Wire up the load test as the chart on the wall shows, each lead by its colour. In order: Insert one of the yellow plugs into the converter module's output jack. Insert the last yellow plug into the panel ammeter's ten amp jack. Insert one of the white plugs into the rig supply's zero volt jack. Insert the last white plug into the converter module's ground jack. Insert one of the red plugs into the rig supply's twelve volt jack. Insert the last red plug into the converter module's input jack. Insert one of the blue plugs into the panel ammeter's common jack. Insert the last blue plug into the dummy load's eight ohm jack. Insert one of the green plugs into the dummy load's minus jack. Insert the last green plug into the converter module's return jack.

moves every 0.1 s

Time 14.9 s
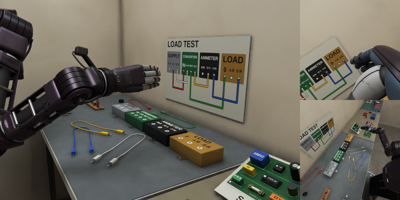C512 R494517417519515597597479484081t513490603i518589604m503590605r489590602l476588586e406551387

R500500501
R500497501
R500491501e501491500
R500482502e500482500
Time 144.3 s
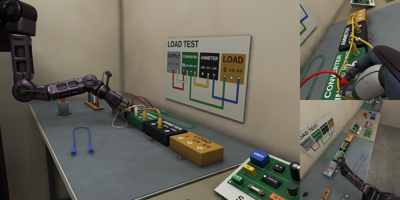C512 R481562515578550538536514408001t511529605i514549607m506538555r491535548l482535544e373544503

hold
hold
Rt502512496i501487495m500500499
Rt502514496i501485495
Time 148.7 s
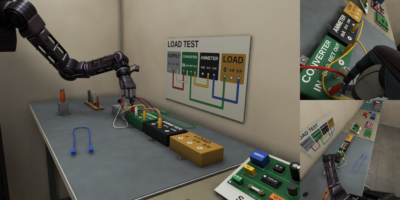C512 R481558515506600502536500407000t513532604i514546605m505537562r492533555l482532550e404527551

Rt500504500i500495500
Rt500505500i501495499
Rt500506500i501494499
Rt500507499i501494498
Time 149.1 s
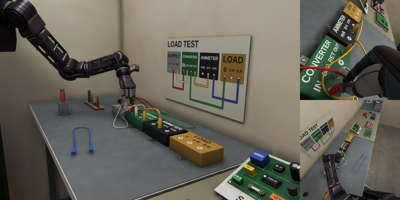C512 R481557516506600502536500407000t513534606i514546606m505537562r492533555l482532550e404526551

Rt500507497i501492497
Rt501515494i503483494m500500498r500500498l501501498
Rt503522490i505476489m500500497
Rt503524489i505475488r500500497
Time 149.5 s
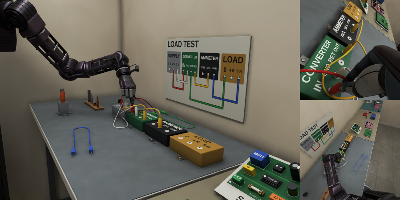C512 R481557516506600502536500407000t513534605i514544606m505537560r492533554l482533549e404526551

R499501501m500500497l500500498
R499503501r500500498
R500506501m500500497r500500498l500500498e500497504
R500509501r500500498l500500498e500496506
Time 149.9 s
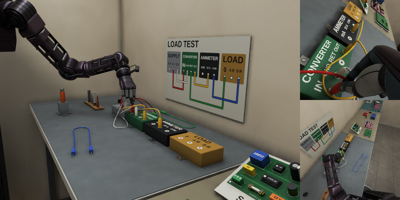C512 R482558516507600502536500407000t513535605i514543605m505537557r492533551l482533546e404526552

R499512502t502521491i504480490m500500498r500500498e500496506
R499515501t502522490i504479489m500500498r500500498l500501498e499498504
R500516501i504478489m500500498r500501498e499499503
R499514501m500500498l500501498
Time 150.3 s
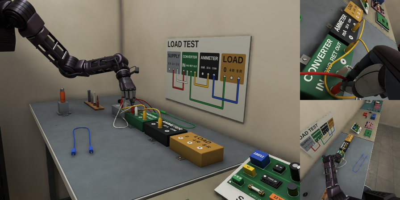C512 R482560516508600502536499407000t514535605i514543605m505537555r492534549l482534544e404524554

R499513501
R500509501t500514494i502486494m500500501r500500501l500500501
R500504501t499499498i499502499m500500505r500500503l500499503e501495506
R500501500t499488500i498513500m500500508r500500506l501498506e502492509
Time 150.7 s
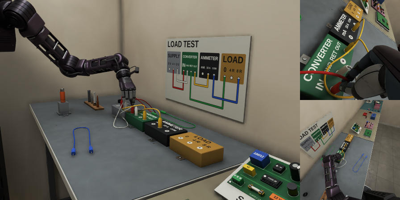C512 R481559516507600502536499407000t514534605i515543605m505537555r492534550l482534545e404523555

R499498500t498486500i498516500m500499506e502492508
R498497500t500487500i498516500m500500504
Rt500494500i499507500r500500502
R498497500t500499500i499501500l500500501
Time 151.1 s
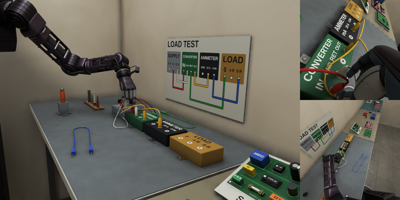C512 R482559516506600502536500407015t513520604i513559605m505536562r492534555l482532549e405521558

Ri500498500
Ri500498500
hold
R499498500500500499500
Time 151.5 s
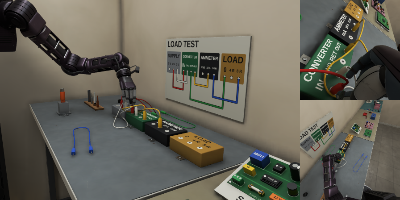C512 R482559516506600502536500407014t512521605i513558605m505537562r492534556l482532550e405521558

R497492499500500495500e496496507
R496484496500500490500e492494513
R492475487499497488500e488498511
R488470477498494489500
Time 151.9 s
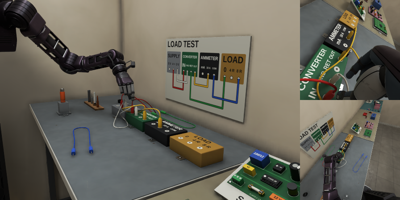C512 R480552513519598502538495408014t512521605i513558605m505537562r492534556l482532550e402520561

R486473470496489495500
R486480466493485502500
R487489465492483507500e507509484
R487493466491484509500e512502489
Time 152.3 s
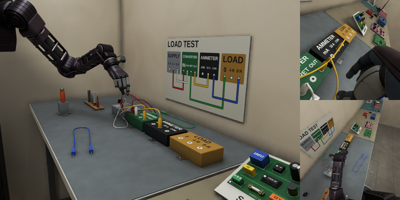C512 R476545501518598498554489416014t512521605i513558605m505537562r492534556l482532550e401524557

R487496468491484510500e515497493
R488497469491484510500e515497492
R488499469491484510500e515497490
R488501469491485510500e515498489
